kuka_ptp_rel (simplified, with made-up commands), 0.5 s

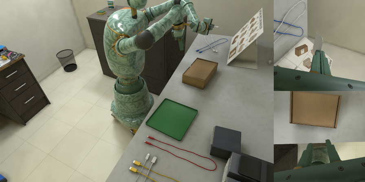R joints 140 38 -96 112 -107 110 36, 486 -145 224, 20 0 -98, 1 -100 0, 34. L joints 131 9 -122 84 119 -145 -89, 650 218 206, 44 84 -31, 15 27 95, 0. Torso joints 192. Base. Camera 615 -1207 814, -31 68 -66, 94 32 -11

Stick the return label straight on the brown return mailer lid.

R: PTP_REL {A1 -1.88, A2 -1.36, A3 -1.91, A4 -5.46, A5 -1.34, A6 -0.68, A7 -1.01}
L: PTP_REL {A1 -0.03, A2 -0.49, A3 5.13, A4 9.20, A5 -4.55, A6 2.48, A7 -1.68}
L: GRIP(0.0)
SET_base({forward 0.0, left 0.3, turn_left 0.00})
